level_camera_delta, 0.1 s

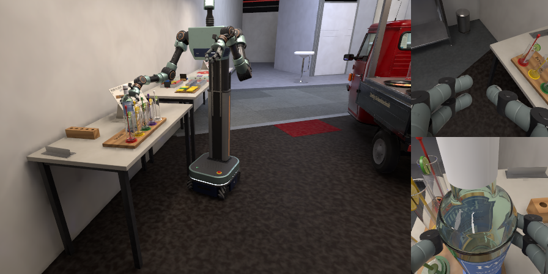R -549 423 1672, -22 52 -83, -97 0 26, 63, tips 0 -41 146, 12 38 147, -12 39 147. L 20 133 1544, -50 64 -58, -75 0 66, 16, tips 0 17 145, 12 -16 147, -12 -16 147. Base. Camera 1430, -1 38 93, 100 2 0

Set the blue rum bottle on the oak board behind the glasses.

R501503500500500500485t500531492i500474494m500472494 L501500500500500500499t500499500i500500500m500501500 B500500500
